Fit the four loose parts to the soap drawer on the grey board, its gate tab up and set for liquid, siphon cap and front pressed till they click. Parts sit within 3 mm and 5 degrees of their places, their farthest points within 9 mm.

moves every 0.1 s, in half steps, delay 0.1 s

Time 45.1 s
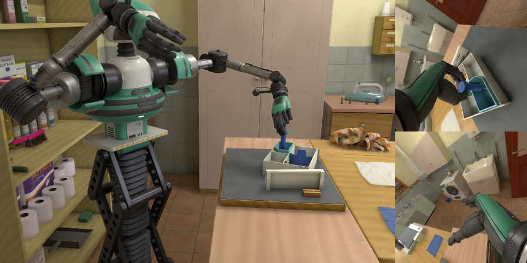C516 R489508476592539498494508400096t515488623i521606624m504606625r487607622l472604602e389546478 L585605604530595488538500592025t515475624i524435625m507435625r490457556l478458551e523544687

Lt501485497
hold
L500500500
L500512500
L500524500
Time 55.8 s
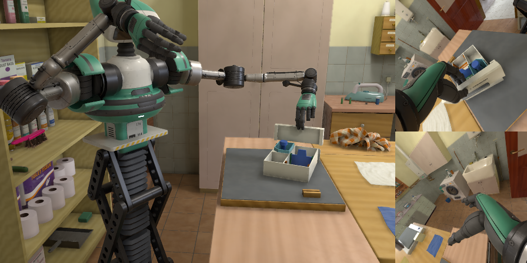C516 R489508476592539498494507400096t515488623i521606624m504606625r487607622l472604602e389546478 L607604615501600493544506590015t516469624i524439625m507439625r490458556l478459551e541559659

L500514496
L500512500
L500510500
L500510500
L500510500
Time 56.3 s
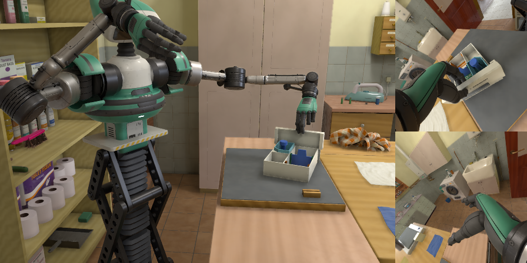C516 R489508476592539498494507400096t515488623i521606624m504606625r487607622l472604602e389546478 L607608615501600493544506589015t516469624i524439625m507439625r490458556l478459551e541560657

L500508500
hold
hold
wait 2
L498512501
L498526501
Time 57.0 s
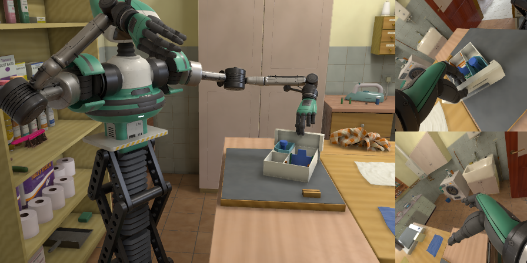C516 R489508476592539498494508400096t515488623i521606624m504606625r487607622l472604602e389546478 L607609615501600493544506589015t516469624i524439625m507439625r490458556l478459551e541561657

L498542501
L500548500t500487496m499507497r500499499
L500544500
L498536501
L498526501
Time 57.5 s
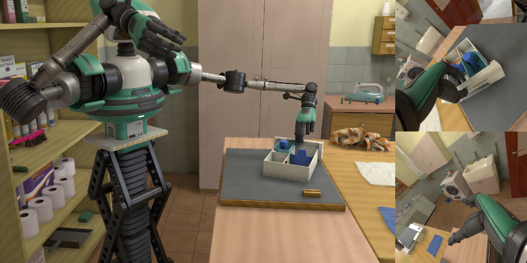C516 R489508476592539498494508400096t515488623i521606624m504606625r487607622l472604602e389546478 L607620615501600493544506589015t516469624i524439625m506439625r490457556l478459551e541564655

L500520500
L500510500
hold
L500508500
hold
